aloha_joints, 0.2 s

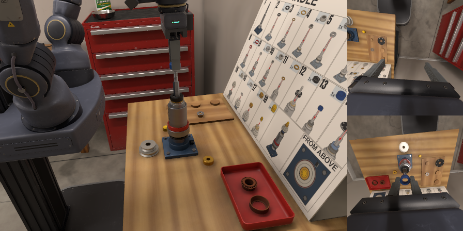R joints 1 12 11 101 -23 72 18, 414 -225 266, 0 0 -100, 1 100 0, 27. L joints -14 17 3 83 -20 86 20, 452 185 342, 0 0 -100, 0 100 0, 110. Torso joints 503. Base. Camera 337 -831 481, 9 85 -52, 99 -14 -5
[-0.248, 0.300, 0.053, 1.449, -0.350, 1.505, 0.342, 1.00, 0.014, 0.202, 0.184, 1.770, -0.402, 1.254, 0.315, 0.24, 0.503, 0.000, 0.000, 0.000]

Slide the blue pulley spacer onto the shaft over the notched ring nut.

[-0.248, 0.299, 0.053, 1.449, -0.350, 1.505, 0.342, 1.00, 0.015, 0.206, 0.182, 1.772, -0.403, 1.248, 0.316, 0.00, 0.503, 0.000, 0.000, 0.000]
